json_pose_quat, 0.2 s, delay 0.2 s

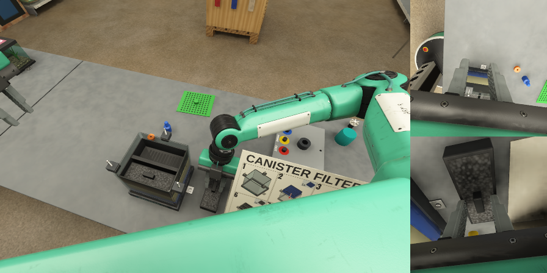R 327 -83 44, -31 17 -94, -49 -87 0, 34. L 471 331 316, -1 0 -100, 88 -48 -1, 28. Base. Camera 125 -13 633, 55 -11 -83, -19 -98 0
{"right": {"position": [0.327, -0.083, 0.044], "rotation": [0.043, -0.953, 0.247, 0.172], "gripper": 0.034}, "left": {"position": [0.471, 0.331, 0.316], "rotation": [0.005, -0.860, -0.511, 0.003], "gripper": 0.028}, "base": [0.000, 0.000, 0.000]}

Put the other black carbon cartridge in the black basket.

{"right": {"gripper": 0.000}, "left": {"position": [0.471, 0.331, 0.317]}}
